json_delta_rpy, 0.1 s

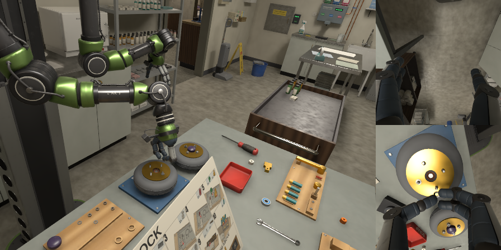R 499 104 104, -6 3 -100, -91 41 7, 0, tips 0 -10 129, 12 9 131, -12 6 129. L 167 550 193, 4 13 -99, -98 17 -1, 126, tips 0 75 145, 12 -74 147, -12 -74 147. Base. Camera 837 -486 648, -35 79 -50, 88 46 12

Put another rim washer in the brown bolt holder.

{"right": {"position": {"x": -0.3, "y": 0.0, "z": 0.2}}}
